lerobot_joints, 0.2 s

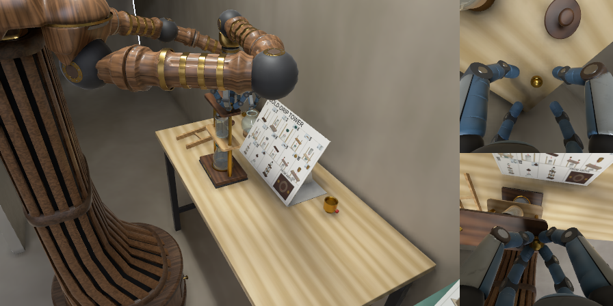R joints 41 92 -88 126 92 -91 -148, 526 -95 1082, 0 0 -100, -59 -80 0, 20, tips 0 -20 178, 20 -1 177, 1 19 178, -19 0 177. L joints 38 74 -105 53 85 -68 19, 823 393 772, 0 0 -100, -100 -1 0, 87, tips 0 53 179, 55 0 178, 0 -54 178, -53 0 179. Torso joints 371. Base. Camera 91 -1104 1642, 32 75 -58, 92 -39 0
{"right_j1.pos": 41.1, "right_j2.pos": 91.6, "right_j3.pos": -88.2, "right_j4.pos": 126.3, "right_j5.pos": 92.3, "right_j6.pos": -90.6, "right_j7.pos": -148.3, "right_grip.pos": 10, "right_thumb_x.pos": 0.0, "right_thumb_y.pos": -20.1, "right_thumb_z.pos": 177.6, "right_index_x.pos": 20.1, "right_index_y.pos": -0.9, "right_index_z.pos": 177.4, "right_middle_x.pos": 0.6, "right_middle_y.pos": 19.5, "right_middle_z.pos": 177.7, "right_ring_x.pos": -19.4, "right_ring_y.pos": -0.2, "right_ring_z.pos": 177.4, "left_j1.pos": 38.1, "left_j2.pos": 73.6, "left_j3.pos": -104.7, "left_j4.pos": 53.2, "left_j5.pos": 84.6, "left_j6.pos": -68.4, "left_j7.pos": 18.6, "left_grip.pos": 45, "left_thumb_x.pos": 0.0, "left_thumb_y.pos": 52.7, "left_thumb_z.pos": 178.9, "left_index_x.pos": 54.6, "left_index_y.pos": 0.0, "left_index_z.pos": 178.4, "left_middle_x.pos": -0.4, "left_middle_y.pos": -53.9, "left_middle_z.pos": 178.3, "left_ring_x.pos": -53.4, "left_ring_y.pos": 0.0, "left_ring_z.pos": 178.7, "t1.pos": 371.0, "forward.pos": 0.0, "left.pos": 0.0, "turn_left.pos": 0.0}

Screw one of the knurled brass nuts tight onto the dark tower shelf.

{"right_j1.pos": 41.0, "right_j2.pos": 91.4, "right_j3.pos": -88.4, "right_j4.pos": 126.2, "right_j5.pos": 92.0, "right_j6.pos": -90.5, "right_j7.pos": -148.3, "right_grip.pos": 3, "right_thumb_x.pos": 0.0, "right_thumb_y.pos": -11.9, "right_thumb_z.pos": 173.3, "right_index_x.pos": 8.0, "right_index_y.pos": -1.3, "right_index_z.pos": 170.6, "right_middle_x.pos": 0.9, "right_middle_y.pos": 7.6, "right_middle_z.pos": 171.3, "right_ring_x.pos": -7.5, "right_ring_y.pos": 0.3, "right_ring_z.pos": 170.8, "left_j1.pos": 38.1, "left_j2.pos": 73.6, "left_j3.pos": -104.7, "left_j4.pos": 53.2, "left_j5.pos": 84.6, "left_j6.pos": -68.4, "left_j7.pos": 18.6, "left_grip.pos": 35, "left_thumb_x.pos": 0.0, "left_thumb_y.pos": 40.7, "left_thumb_z.pos": 178.9, "left_index_x.pos": 43.6, "left_index_y.pos": 0.0, "left_index_z.pos": 178.4, "left_middle_x.pos": -0.4, "left_middle_y.pos": -42.9, "left_middle_z.pos": 178.3, "left_ring_x.pos": -41.5, "left_ring_y.pos": 0.0, "left_ring_z.pos": 178.7, "t1.pos": 371.0, "forward.pos": 0.0, "left.pos": 0.0, "turn_left.pos": 0.0}
